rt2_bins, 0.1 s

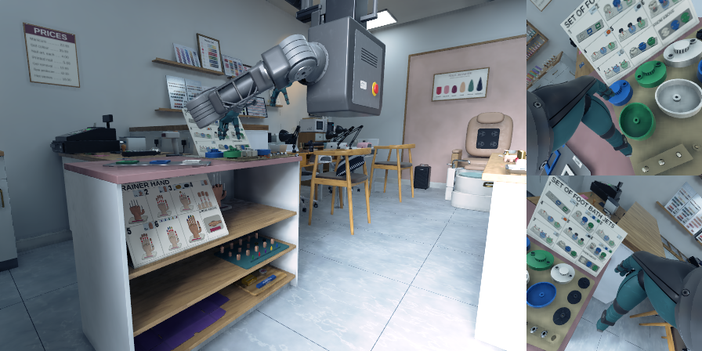R 542 -334 1101, 0 0 -100, 100 0 0, 96, tips 15 -12 123, 21 106 124, 4 106 125, -13 107 122. L 536 64 909, -1 0 -100, -100 0 1, 96, tips 15 12 123, 24 -105 124, 6 -106 125, -10 -40 66. Base. Camera -437 950 916, 65 -75 -15, -76 -65 0

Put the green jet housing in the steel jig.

0 128 128 128 128 128 128 0 128 128 128 128 128 128 128 128 128 128 128 128 129 124 120 128 128 127 0 128 128 128 128 128 128 128 128 128 128 128 128 128 128 128
